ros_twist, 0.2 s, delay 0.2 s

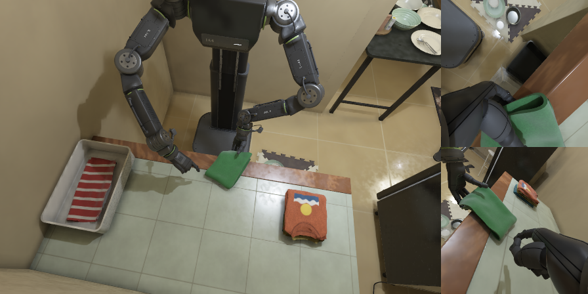R 582 -75 942, -1 -2 -100, 31 95 -3, 0, tips 28 66 79, 24 92 102, 4 34 54, -9 31 50, -19 31 46. L 451 139 857, 97 -10 -21, 21 -2 98, 65, tips 8 24 96, 18 -54 106, 4 -53 105, -11 -97 100, -26 -92 83. Base. Camera 957 122 1909, -46 -7 -89, -18 98 2

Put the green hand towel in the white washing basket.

right_twist: {linear: {x: 0.000, y: 0.000, z: 0.000}, angular: {x: 0.00, y: 0.00, z: 0.00}}
right_gripper: {position: 0.000}
right_thumb: {thumb_x: 0.000, thumb_y: 0.000, thumb_z: 0.000}
right_index: {index_x: 0.000, index_y: 0.000, index_z: 0.000}
right_middle: {middle_x: 0.000, middle_y: 0.000, middle_z: 0.000}
right_ring: {ring_x: 0.000, ring_y: 0.000, ring_z: 0.000}
right_little: {little_x: 0.000, little_y: 0.000, little_z: 0.000}
left_twist: {linear: {x: -0.001, y: -0.001, z: 0.018}, angular: {x: 0.00, y: 0.00, z: 0.00}}
left_gripper: {position: 0.065}
left_thumb: {thumb_x: 0.000, thumb_y: 0.000, thumb_z: 0.000}
left_index: {index_x: 0.000, index_y: 0.000, index_z: 0.000}
left_middle: {middle_x: 0.000, middle_y: 0.000, middle_z: 0.000}
left_ring: {ring_x: 0.000, ring_y: 0.000, ring_z: 0.000}
left_little: {little_x: 0.000, little_y: 0.000, little_z: 0.000}
cmd_vel: {linear: {x: 0.000, y: 0.000}, angular: {z: 0.00}}
